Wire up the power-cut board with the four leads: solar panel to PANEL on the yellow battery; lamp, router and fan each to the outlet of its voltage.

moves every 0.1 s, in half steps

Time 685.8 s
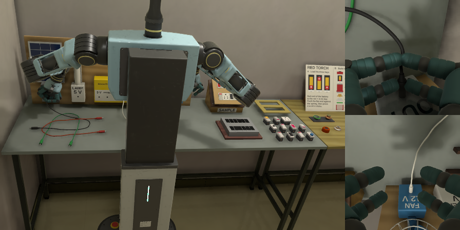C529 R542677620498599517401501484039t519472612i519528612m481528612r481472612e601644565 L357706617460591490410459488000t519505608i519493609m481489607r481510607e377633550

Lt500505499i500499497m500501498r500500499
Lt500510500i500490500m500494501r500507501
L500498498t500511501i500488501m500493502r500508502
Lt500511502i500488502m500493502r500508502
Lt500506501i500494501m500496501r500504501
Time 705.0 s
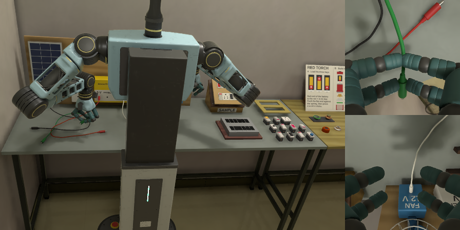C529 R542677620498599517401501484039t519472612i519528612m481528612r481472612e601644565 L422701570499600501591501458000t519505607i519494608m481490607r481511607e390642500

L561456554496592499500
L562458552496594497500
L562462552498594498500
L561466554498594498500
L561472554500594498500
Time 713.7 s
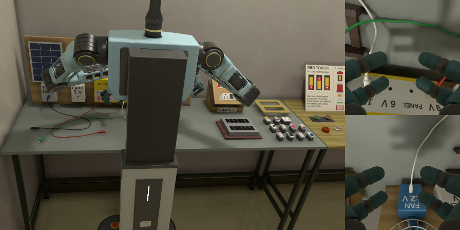C529 R542677620498599516401501484039t519472612i519528612m481528612r481472612e601644565 L443700619494597523408504462035t519526611i519475611m481475611r481526611e389645556

L381500429538440479500
L381502429527438485500
L379504429516436489500
L377508429508434491500
L375510428503432494500
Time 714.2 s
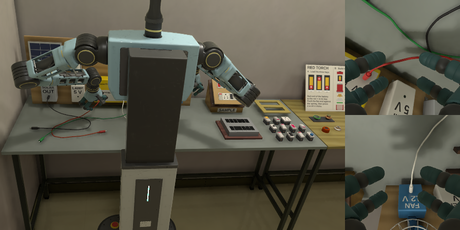C529 R542677620498599517401501484039t519472612i519528612m481528612r481472612e601644565 L419701606491592539433523429036t519526611i519473611m481474611r481526611e372630532

L375512430499432496500
L376514431495432495500
L376516431489432496500
L376516431485432493500
L375516430483434491500
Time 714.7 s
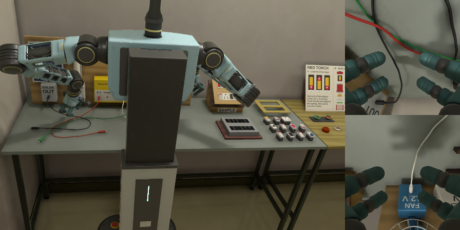C529 R542677620498599517401501484039t519472612i519528612m481528612r481472612e601644565 L396704594480593529469522408036t519526611i519474611m481474611r481526611e366612525

L371518430484442489500
L371518428486450487500
L378516433490464488500
L393514440494476491500
L419510453
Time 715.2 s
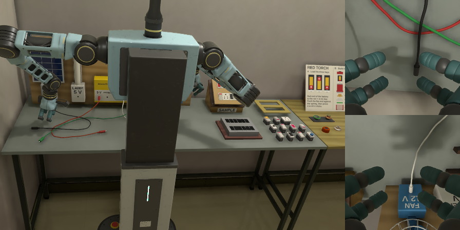C529 R542677620498599517401501484039t519472612i519528612m481528612r481472612e601644565 L369708579481597512505513401036t519526611i519474611m481474611r481526611e365597524

L443506467498494498500
L467504480
hold
hold
hold
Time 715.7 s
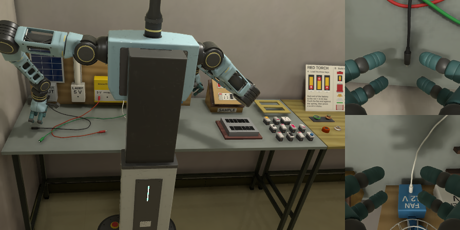C529 R542677620498599517401501484039t519472612i519528612m481528612r481472612e601644565 L362709575482598511508513401036t519526611i519474611m481474611r481526611e366593524

hold
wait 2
L504498499
L506498499
hold
hold
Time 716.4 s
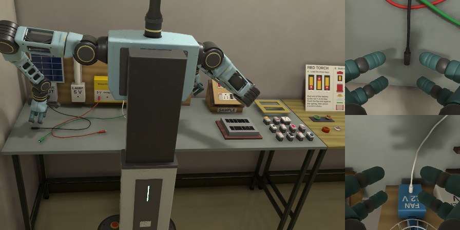C529 R542677620498599517401501484039t519472612i519528612m481528612r481472612e601644565 L362709575482598511508513401036t519526611i519474611m481474611r481526611e366594524

hold
hold
L502508498498500498500t500492498i500509498m500509498r500491498
L503516496497500493500t500497499i500505498m500505498r500495498
L503530494489502480500t500499498i500502498m500502498r500498498
L505542495486504467500t500498499i500503499m500502499r500497499
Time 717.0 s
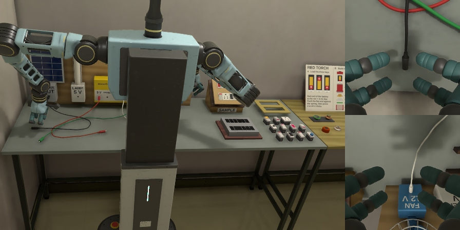C529 R542677620498599517401501484039t519472612i519528612m481528612r481472612e601644565 L363712574485598509508510401028t519522610i519478609m481479609r481521609e365596524

L505554497484504463500t500493497i500508496m500508496r500492496
L507562497488502467500t500495500i500505500m500505500r500495500
L506554499492502478500t500495500i500504500m500505500r500496500
L506542499t500496501i500503502m500503502r500497502
L504524499t500496500i500504501m500504501r500496501
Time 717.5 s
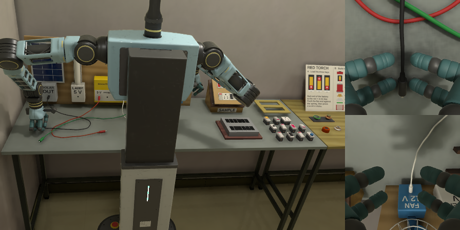C529 R542677620498599517401501484039t519472612i519528612m481528612r481472612e601644565 L364723574505600501508500400014t519515609i519484609m481485608r481515608e366609524

Lt500495501i500504501m500504501r500496501
Lt500495500i500505500m500504501r500496501
Lt500495500i500505500m500499501r500501501
Lt500495500i500505500
Lt500495500i500505500
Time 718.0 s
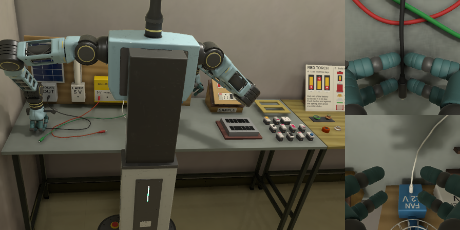C529 R542677620498599517401501484039t519472612i519528612m481528612r481472612e601644565 L364723574504600501507500400002t519509609i519490609m481488608r481513608e366610524

Lt500495500i500505500
Lt500499499i500501499m500499501r500501501
Lt500495496i500508494m500507497r500493497
Lt500491492i500514488m500513491r500487491
Lt500489490i500518485m500516488r500484488
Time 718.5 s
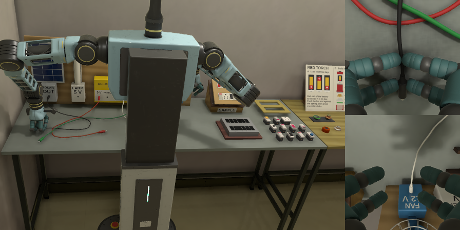C529 R542677620498599517401501484039t519472612i519528612m481528612r481472612e601644565 L364723574505600501507500400000t519507609i519491609m481489607r481512607e366610524

hold
hold
Lr500486490
hold
L500494498
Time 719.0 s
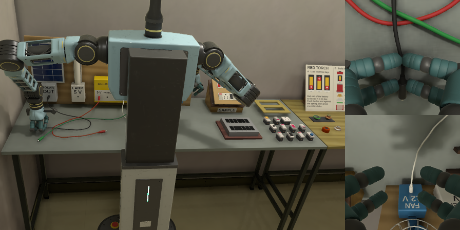C529 R542677620498599517401501484039t519472612i519528612m481528612r481472612e601644565 L364724574505600501507500400000t519506608i519492608m481489606r481511606e366610524

L502482498
L508460501502502502500
L519436508503502505500
L539424519508510514500
L565422536513520527500r500486489
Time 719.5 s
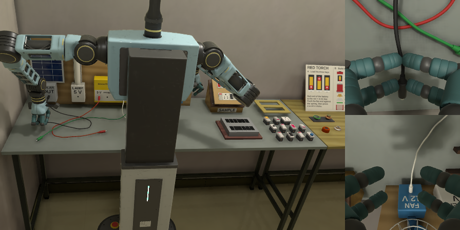C529 R542677620498599517401501484039t519472612i519528612m481528612r481472612e601644565 L366716575502600502506502400000t519506608i519492608m481489607r481511607e365602524

L585432548522534537500
L595444556527548544500
L599452561531558542500
L600456563529566540500
L602460563525570531500
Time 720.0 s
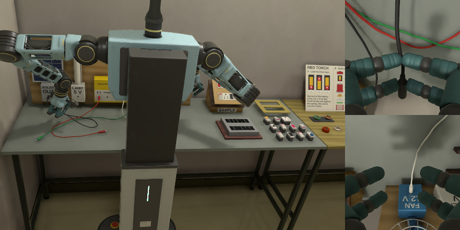C529 R542677620498599517401501484039t519472612i519528612m481528612r481472612e601644565 L385704587478595523467515407000t519506608i519492608m481489607r481511607e365602525

L606464564514574521500
L608474563505576515500e510580510
L610482563500576512500e517590519
L610492563492576509500
L610500563480576507500
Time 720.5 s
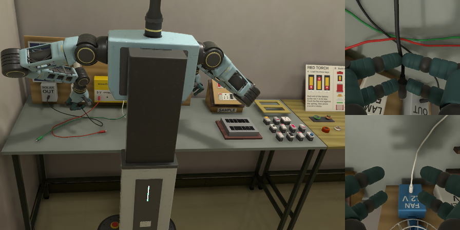C529 R542677620498599517401501484039t519472612i519528612m481528612r481472612e601644565 L404700599483592535428512432000t519506608i519492608m481489607r481511607e368618527

L607508562466574508500
L605514560454570508500
L607518562445562510500
L610518565441554512500
L601516571449540511500
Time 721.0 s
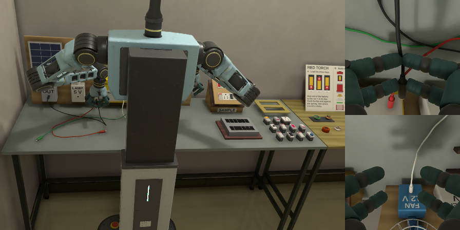C529 R542677620498599517401501484039t519472612i519528612m481528612r481472612e601644565 L425704611489599511405493469000t519506608i519492608m481489607r481511607e382641547

L584512576464526510500
L556510569479514506500
L528506556
L510504536
hold
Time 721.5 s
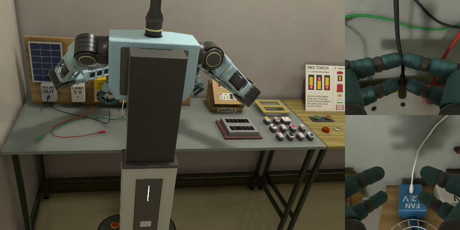C529 R543677620498599517401501484039t519472612i519528612m481528612r481472612e601644565 L435706624485599495403484483000t519506608i519492608m481489607r481511607e397646565

hold
hold
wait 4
L498498498
L496500497
hold
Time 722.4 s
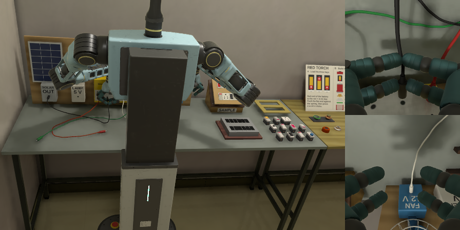C529 R542677620498599517401501484039t519472612i519528612m481528612r481472612e601644565 L435706625485599496403484483000t519506608i519493608m481489607r481511607e397646566

hold
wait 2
L500498502
L499496506
L498496510
L496498509
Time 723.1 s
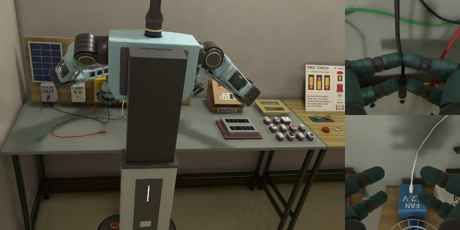C529 R542677620498599517401501484039t519472612i519528612m481528612r481472612e601644565 L435706625485599496403484483000t519506608i519493608m481489607r481511607e398646566

L496500509
L499500508
L499500506
L499502506
L497500506
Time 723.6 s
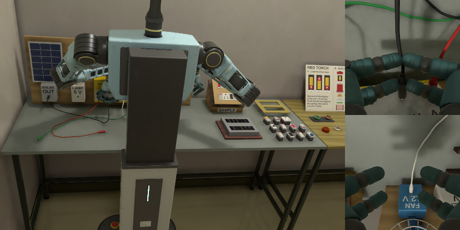C529 R542677620498599517401501484039t519472612i519528612m481528612r481472612e601644565 L435706627485599496403484483000t519506608i519493608m481489607r481511607e398646567

L497500506
L497498506
hold
hold
Li500515487
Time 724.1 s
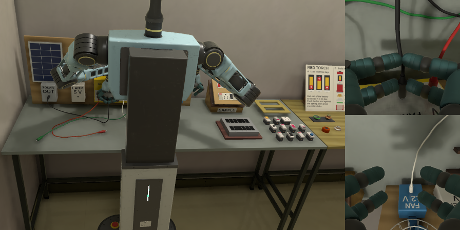C529 R542677620498599517401501484039t519472612i519528612m481528612r481472612e601644565 L434706628485599496403484483000t519506608i519493608m481489607r481511607e399645568

hold
L500498502
hold
hold
L498500502
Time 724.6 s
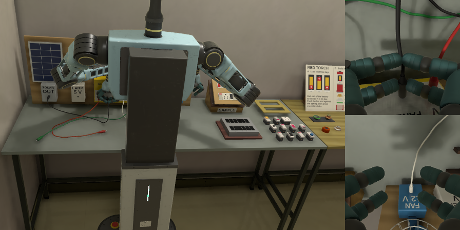C529 R542677620498599517401501484039t519472612i519528612m481528612r481472612e601644565 L434706628485599496403484483000t519506608i519493608m481489607r481511607e399645568

hold
L497500506
L496500509
L496500513
L497500516
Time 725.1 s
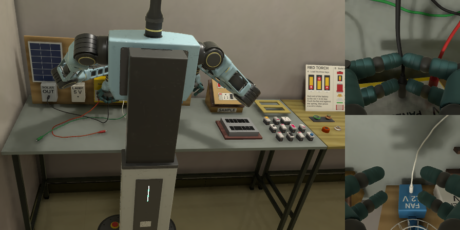C529 R543677620498599517401501484039t519472612i519528612m481528612r481472612e601644565 L434706629485599496403484483000t519506608i519493608m481489607r481511607e399645569

L497500516
L497500514
hold
hold
hold
L498498502
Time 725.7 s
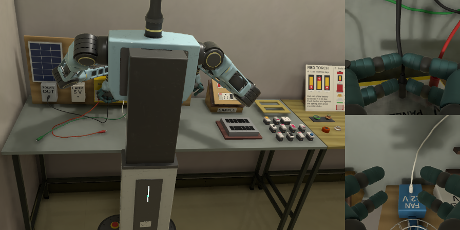C529 R543677619498599517401501484039t519472612i519528612m481528612r481472612e601644565 L434706630485599496403484483000t519506608i519493608m481489607r481511607e400645569

L499498496t500490492m500514489
Lt500495495i500510492m500510493r500490493
Lt500504499i500499498m500501499r500499499
Lt500510501i500491501m500494502r500506502
Lt500511501i500489501m500493502r500507502
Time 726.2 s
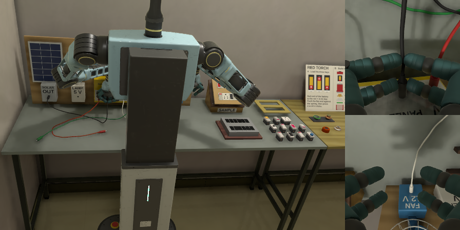C529 R543677620498599517401501484039t519472612i519528612m481528612r481472612e601644565 L434706630485599496403484483003t519510608i519491607m481488608r481513607e399645569

Lt500510502i500488502m500493502r500507502
Lt500504500i500494501r500504501
Lt500501500i500498500m500498500
Lt500499500
Li500501500m500501500
Lr500499500
hold
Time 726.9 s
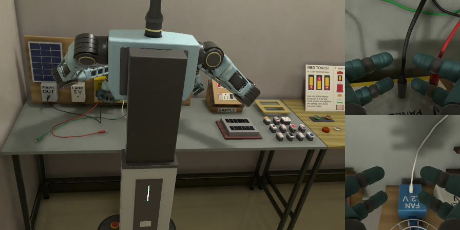C529 R542677620498599517401501484039t519472612i519528612m481528612r481472612e601644565 L434706630485599496403484483020t519518609i519481609m481482609r481519609e399645569

L500498498
L501488494
L501478486
L490466466504498499500
L474462444509494498500
L453470422523480494500
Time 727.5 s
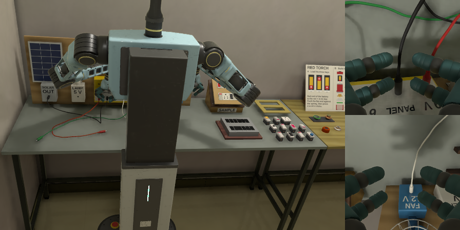C529 R543677620498599516401501484039t519472612i519528612m481528612r481472612e601644564 L433702626485599498403485481020t519518609i519482609m481482609r481518609e395645565

L439480410538464491500t500506500i500494500m500494500r500506500
L435492409547446488500t500508502i500492502m500491502r500509502
L438496415552432485500
L445498425548424480500t500504501m500495501
L449498432545420478500
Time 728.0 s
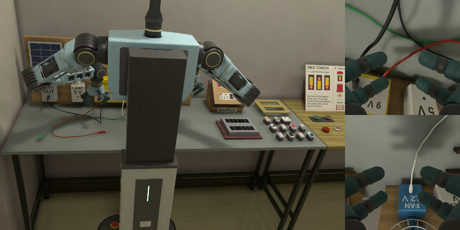C529 R542677620498599517401501484039t519472612i519528612m481528612r481472612e601644565 L421700610489597523416503446034t519526611i519475611m481474611r481526611e378638539

L451498434537416476500e451424414
L449500434529412475500i500499500
L447500433517410475500
L445502433505408474500
L443504435496408475500
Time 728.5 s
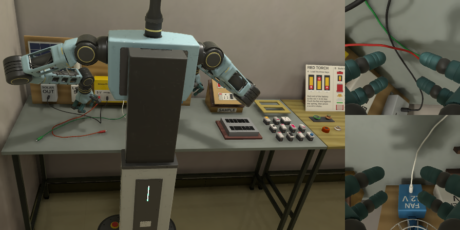C529 R542677620498599517401501484039t519472612i519528612m481528612r481472612e601644565 L410700598487593534463527411036t519526611i519474611m481474611r481526611e370623525

L441506436494406477500
L439508436496406479500
L437508436497406481500
L433510435497406483500
L431512434498404487500
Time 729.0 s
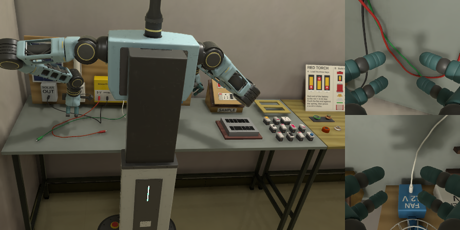C529 R542677620498599517401501484039t519472612i519528612m481528612r481472612e601644565 L398702585484596522527525407036t519526611i519474611m481474611r481526611e366607524

L429514434500406490500
L427514432501406492500
L423516423503412492500
L420518416503418492500
L420520414501434492500
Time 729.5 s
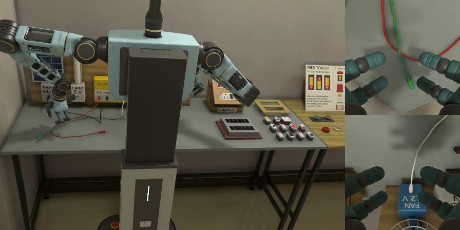C529 R542677620498599517401501484039t519472612i519528612m481528612r481472612e601644565 L383705571480597511577523441036t519526611i519474611m481474611r481526611e366592527

L425518419499452492500
L443514435499472494500
L460510452
L477506469
hold
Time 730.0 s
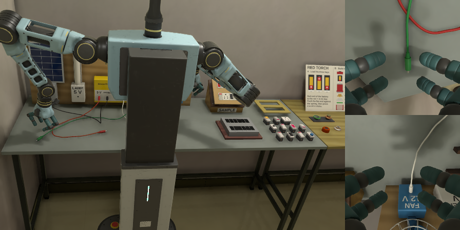C529 R542677620498599517401501484039t519472612i519528612m481528612r481472612e601644565 L372709559482598507589519459036t519526611i519474611m481474611r481526611e367585527

L497500493
hold
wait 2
L502498498500498500500
L504498499
hold
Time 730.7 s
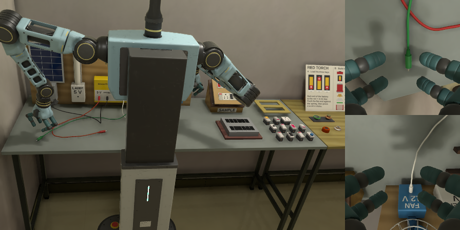C529 R542677620498599517401501484039t519472612i519528612m481528612r481472612e601644565 L372709558482598507589519459036t519526611i519474611m481474611r481526611e367585527

hold
hold
L502506500500500498500t500496498i500504498m500504498r500496498
L502516500499500494500t500499499i500502499m500502499r500498499
L502534502497498481500t500494497i500509496m500509496r500491496
L504548503497494471500t500495499i500503499m500504499r500497499
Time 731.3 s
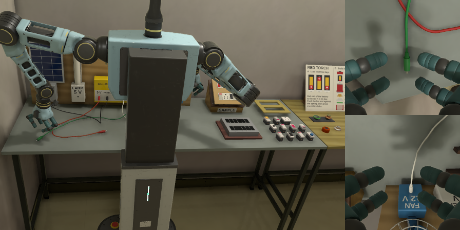C529 R542677620498599517401501484039t519472612i519528612m481528612r481472612e601644565 L372711558486599506590516459031t519524609i519476610m481476609r481523610e366587527

L501560504500492469500t500495500i500505500m500505500r500495500
L501564504501494474500t500496501i500504501m500504501r500496501
L501556504501496482500t500496501m500504501
L502542502t500495500i500505500m500505500r500495500
L502524500t500495500i500505500m500505500r500495500
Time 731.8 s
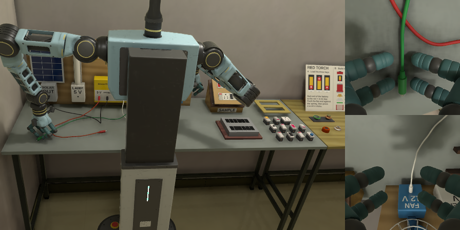C529 R542677620498599517401501484039t519472612i519528612m481528612r481472612e601644565 L373722559502600505593500463017t519516609i519483609m481483609r481517609e365598526

Lt500495500i500505500m500505500r500495500
Lt500495500i500505500m500504501r500496501
Lt500495500i500505500m500504501r500496501
Lt500495500i500505500m500499501r500501501
Lt500495500i500505500m500498501
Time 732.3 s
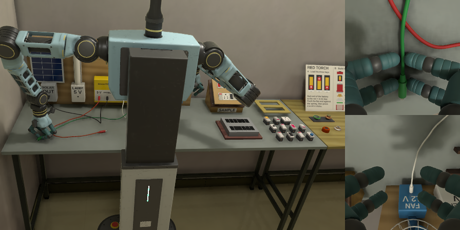C529 R543677620498599517401501484039t519472612i519528612m481528612r481472612e601644565 L373723559502600505593500463003t519509609i519490609m481488608r481512608e365599525

Lt500495500i500505500
Lt500495500i500505500
Lt500498499i500503499
Lt500495496i500508494m500506497r500494497
Lt500491492i500514488m500513492r500487492
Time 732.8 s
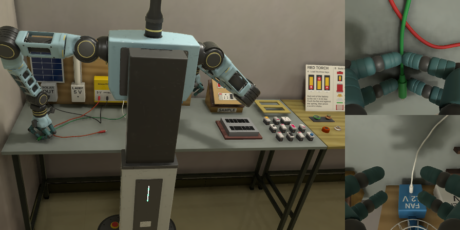C529 R542677620498599517401501484039t519472612i519528612m481528612r481472612e601644565 L373723559502600505593500463000t519506610i519492610m481487608r481513608e365599525

Lt500488489i500518483m500517487r500483487
Lt500489490i500517485m500515489r500485489
hold
hold
L500490498
L502476500
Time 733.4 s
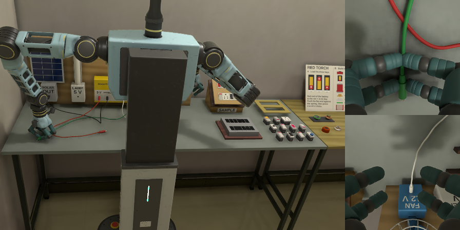C529 R542677620498599517401501484039t519472612i519528612m481528612r481472612e601644565 L373723559502600505593500463000t519505608i519494608m481489607r481511607e365599525

L506452509501504504500
L513434519502510509500
L524430537504528523500
L533436553506546536500
L537450562508564544500
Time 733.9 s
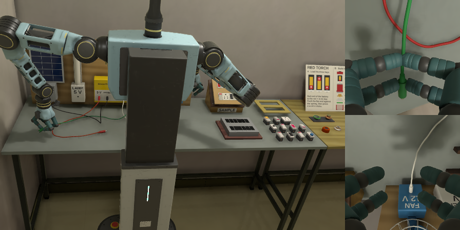C529 R542677620498599517401501484039t519472612i519528612m481528612r481472612e601644565 L376713564493600506587509452000t519505608i519494608m481489607r481510607e366590528

L537462564510576547500
L536472561506586544500
L536478557503590539500
L537482556500594535500
L537484554495596530500
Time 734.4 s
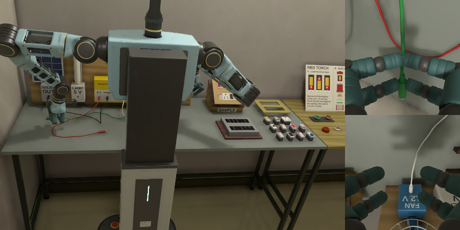C529 R542677620498599517401501484039t519472612i519528612m481528612r481472612e601644565 L382707577473594520541530414000t519505608i519494608m481489607r481510607e365598526

L535486553489598524500
L533490553485598524500
L531492552484598523500
L529494552482598523500
L527496552478596522500
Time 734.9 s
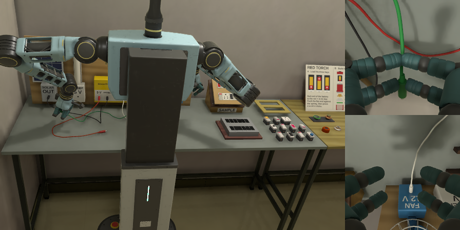C529 R542677620498599517401501484039t519472612i519528612m481528612r481472612e601644565 L388705586474592529481524405000t519505608i519494608m481489607r481510607e366607524

L525498551473594524500
L521500551465592524500
L521500551456588527500
L519500550446584527500
L521500553438580527500
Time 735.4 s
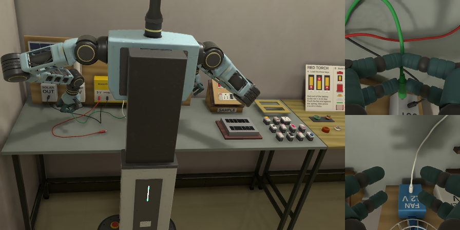C529 R542677620498599517401501484039t519472612i519528612m481528612r481472612e601644565 L392705597475594523426497432000t519505608i519494608m481489607r481510607e370624526

L523498561432572526500
L526498570430562526500
L524496580441546522500
L519496583456530516500
L511498571
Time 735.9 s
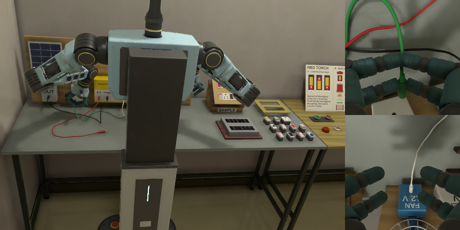C529 R542677620498599517401501484039t519472612i519528612m481528612r481472612e601644565 L396705611463593493410462480000t519505608i519494608m481489607r481510607e382642547

L505498552489508504500
L499500528
hold
L499500504
hold
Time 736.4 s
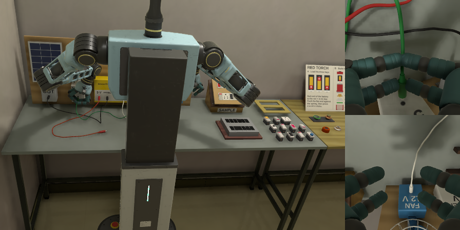C529 R542677620498599517401501484039t519472612i519528612m481528612r481472612e601644565 L396705618461591489410460485000t519505608i519494608m481489607r481510607e387644555

hold
hold
hold
L498498502
L497498506
L497498508
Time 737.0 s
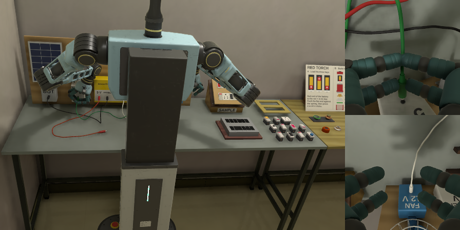C529 R542677620498599517401501484039t519472612i519528612m481528612r481472612e601644565 L396705619461592489410460485000t519505608i519494608m481489607r481510607e387644555

L497498508
L497500508
L497500508
L497500506
L497500506
